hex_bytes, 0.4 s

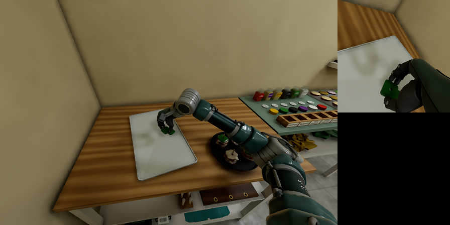R -15 431 435, 0 100 0, -67 1 74, 34, tips 15 23 124, 24 71 125, 6 71 125, -10 41 58, -22 40 53. Base. Head -14 37. Camera 1372, 0 61 79, 100 0 0

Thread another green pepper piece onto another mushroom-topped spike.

4C54C9757800800800CE1800800800800800800800800800800800800800800800800800800800800
